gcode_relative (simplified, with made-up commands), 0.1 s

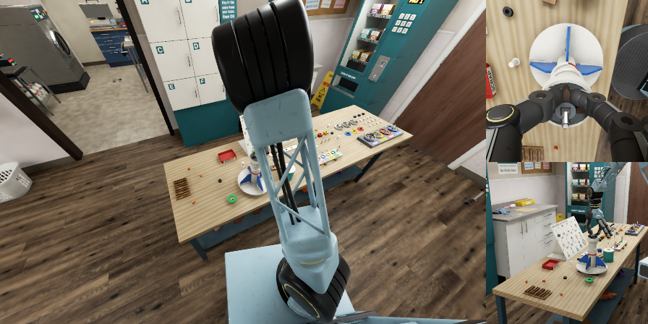R 631 7 263, 0 0 -100, -96 -29 0, 5, tips 0 -16 175, 30 110 168, 0 12 177, -30 110 168. Base. Camera 18 192 876, 67 -10 -73, -14 -99 0

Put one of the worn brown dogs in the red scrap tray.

G91 G1 X-0.5 Y-0.5 Z2.0 A0.0 B0.0 C0.0 S0.0
M100 (index) 0.0 -2.5 1.7
M100 (ring) 0.0 -2.3 1.6
